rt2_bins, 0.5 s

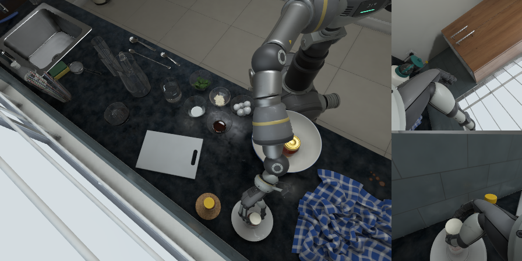R 762 -533 107, 72 3 -69, 5 -100 0, 33, tips 12 15 105, 20 60 105, 6 62 106, -9 36 47, -18 35 43. L 523 -148 526, 39 -90 17, -92 -39 1, 81, tips 13 10 103, 18 -89 104, 3 -90 105, -11 -90 102, -24 -88 86. Camera 743 -630 877, -40 -5 -92, 16 98 -13

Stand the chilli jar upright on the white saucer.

0 129 128 127 128 128 128 137 126 114 131 129 136 130 128 137 130 128 128 128 128 128 128 128 128 128 128 128 128 0 128 128 128 128 128 128 128 128 128 128 128 128 128 128 128
